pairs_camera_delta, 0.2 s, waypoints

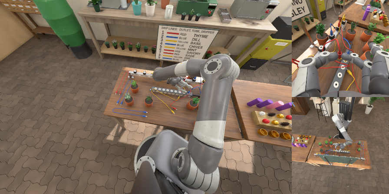R 333 -137 861, 85 11 51, 20 83 -52, 7, tips 0 -18 159, 30 94 177, 0 12 160, -30 94 176. Base. Head 35 61. Camera 858, 0 -49 -87

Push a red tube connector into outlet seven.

position x=+0 y=+34 z=+30 rotation rx=+0.5 ry=+1.9 rz=+2.4 grip=-7 thumb thumb_x=+0 thumb_y=+16 thumb_z=-10 index index_x=+0 index_y=+0 index_z=+0 middle middle_x=+0 middle_y=-24 middle_z=-16 ring ring_x=+0 ring_y=+0 ring_z=+0 | base forward=+0 left=+0 turn_left=+0.0
